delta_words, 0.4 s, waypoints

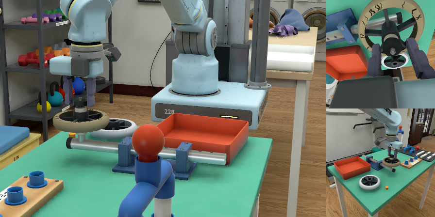R -154 281 1097, -1 100 0, -95 0 31, 39. Camera 1198, 0 26 97, 100 -1 0

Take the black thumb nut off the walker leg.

R left 11 down 1 near 12 cw 55
